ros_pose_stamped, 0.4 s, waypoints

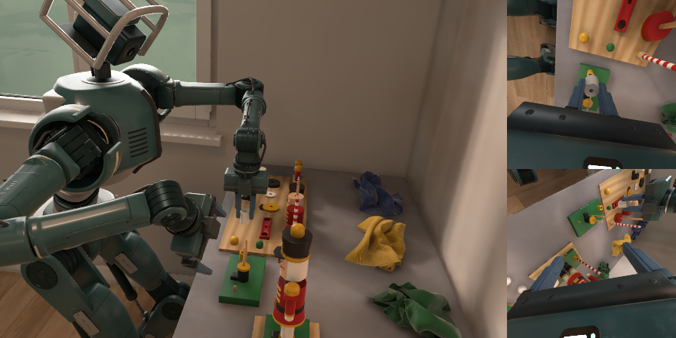R 356 -284 979, 26 63 -73, 10 73 67, 110. L 388 6 883, 1 0 -100, 100 0 1, 24. Base. Camera 500 -1062 1501, -8 91 -41, 99 11 5
right_pose: {position: {x: 0.3565, y: -0.2836, z: 0.9792}, orientation: {x: 0.093, y: 0.925, z: 0.353, w: 0.106}}
right_gripper: {position: 0.1100}
left_pose: {position: {x: 0.3885, y: 0.0060, z: 0.8833}, orientation: {x: 0.707, y: 0.708, z: 0.002, w: 0.003}}
left_gripper: {position: 0.0241}
base: {forward: 0.0000, left: 0.0000, turn_left: 0.000}

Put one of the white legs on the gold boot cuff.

right_pose: {position: {x: 0.3561, y: -0.2837, z: 0.9782}, orientation: {x: 0.093, y: 0.925, z: 0.353, w: 0.106}}
left_pose: {position: {x: 0.4020, y: -0.1042, z: 0.8868}, orientation: {x: 0.707, y: 0.707, z: 0.002, w: 0.006}}
left_gripper: {position: 0.0167}
base: {forward: -0.0001, left: 0.0001, turn_left: 0.000}
